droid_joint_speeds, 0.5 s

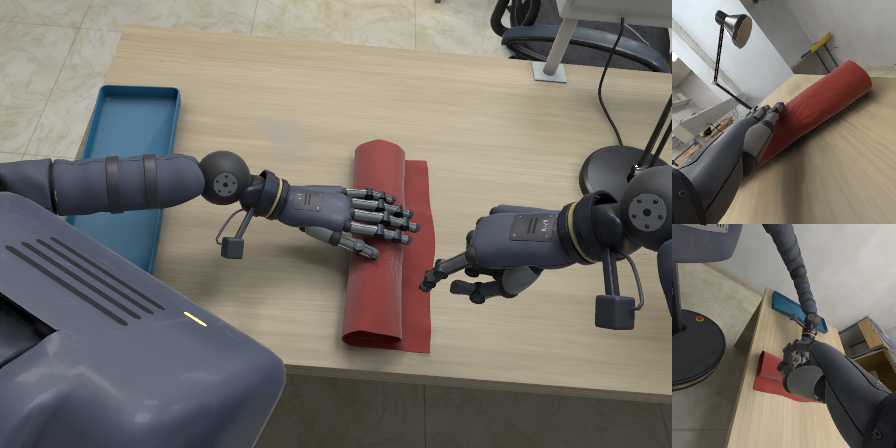R joints 87 50 -72 105 118 -79 -44, 453 -135 194, 0 0 -100, -17 99 0, 0, tips 33 78 94, 29 110 121, 5 40 64, -10 38 58, -22 37 55. L joints 47 46 -65 98 95 -26 -39, 543 70 -8, 21 -41 -89, -40 79 -46, 29, tips 57 -104 73, 27 -143 97, 4 -153 102, -18 -145 97, -40 -123 85. Torso joints 575. Camera 30 -152 821, 53 26 -81, 52 -85 7

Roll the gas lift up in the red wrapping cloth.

[0.00, 0.00, 0.00, 0.00, 0.00, 0.00, 0.00, 1.00, 0.000, 0.000, 0.000, 0.000, 0.000, 0.000, 0.000, 0.000, 0.000, 0.000, 0.000, 0.000, 0.000, 0.000, 0.000, 0.23, -0.52, -0.15, -0.41, -0.30, 0.01, 0.31, 0.69, 0.000, 0.000, 0.000, 0.000, 0.000, 0.000, 0.000, 0.000, 0.000, 0.000, 0.000, 0.000, 0.000, 0.000, 0.000, -0.001]
